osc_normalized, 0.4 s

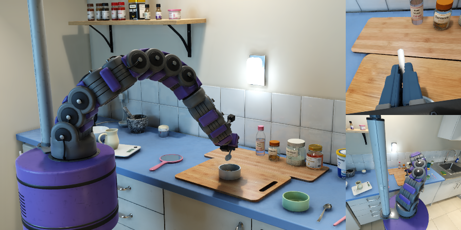R 708 7 1040, 64 53 -55, 63 -77 0, 7. Base. Camera -296 -1464 1613, 43 87 -24, 89 -45 -3

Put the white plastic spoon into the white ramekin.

[-0.113, -0.155, -0.192, 0.155, -0.187, -0.016, 0.87, 0.000, 0.000, 0.000]
